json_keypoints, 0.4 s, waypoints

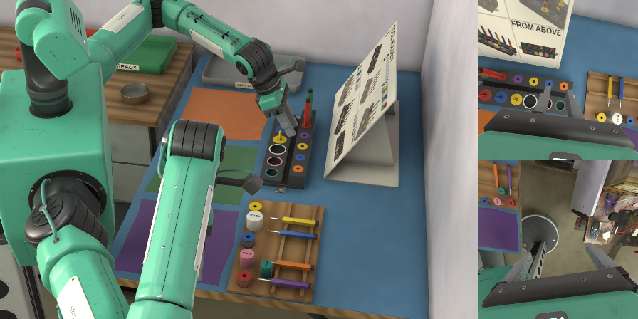R 277 -325 335, -8 0 -100, -1 -100 0, 110. L 590 243 154, 44 -17 -88, -36 -93 0, 31. Base. Camera 209 -1170 1158, 14 78 -60, 98 -17 0
{"right": {"points": [285.9, -325.0, 454.2, 277.2, -260.1, 334.4, 276.2, -390.1, 334.6]}, "left": {"points": [537.1, 262.7, 259.7, 580.5, 218.6, 153.7, 598.7, 266.5, 153.6]}, "base": [0.0, 0.0, 0.000]}

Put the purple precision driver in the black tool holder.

{"right": {"points": [285.8, -326.2, 453.8, 277.2, -261.0, 334.2, 276.1, -391.0, 334.1]}, "left": {"points": [548.7, 89.9, 240.3, 546.2, 62.6, 120.7, 564.3, 110.6, 120.4]}}
